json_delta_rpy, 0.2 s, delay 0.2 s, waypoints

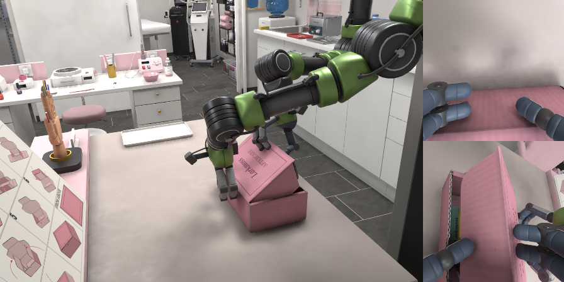R 479 -5 129, 52 53 -67, 79 1 62, 41, tips 0 -29 129, 12 28 130, -12 29 130. L 607 -10 52, -6 -4 -100, -13 -99 5, 45, tips 0 32 129, 12 -30 131, -12 -30 131. Base. Camera 862 741 527, -27 -88 -39, -95 31 -5

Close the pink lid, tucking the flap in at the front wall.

{"right": {"position": {"x": 2.8, "y": 0.4, "z": -14.9}, "rotation": {"roll": 0.2, "pitch": 0.1, "yaw": 0.0}, "grip": 0.33, "thumb": {"thumb_x": 0.0, "thumb_y": -0.2, "thumb_z": 0.3}, "index": {"index_x": 0.0, "index_y": 1.2, "index_z": 1.0}, "middle": {"middle_x": 0.0, "middle_y": -1.2, "middle_z": 0.0}}, "left": {"position": {"x": 0.1, "y": 0.7, "z": 0.1}, "rotation": {"roll": -0.1, "pitch": -0.3, "yaw": 0.5}, "grip": 0.35, "thumb": {"thumb_x": 0.0, "thumb_y": 0.2, "thumb_z": 0.0}, "index": {"index_x": 0.0, "index_y": 0.6, "index_z": -0.3}, "middle": {"middle_x": 0.0, "middle_y": -0.4, "middle_z": -0.3}}, "base": {"forward": -0.2, "left": -0.7, "turn_left": 0.0}}
